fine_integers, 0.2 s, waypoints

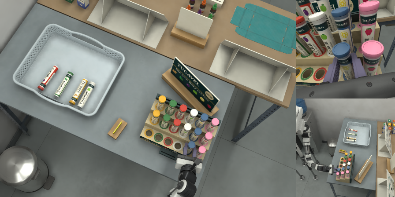R 661 -486 986, 92 -1 -40, -1 -100 0, 28. Base. Camera 244 -263 2494, 37 1 -93, 19 -98 7
66129,-48598,98556,26209,-85,17156,2798,0,0,0

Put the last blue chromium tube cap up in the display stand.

66158,-48581,98556,26208,-83,17137,4298,9,-3,-1
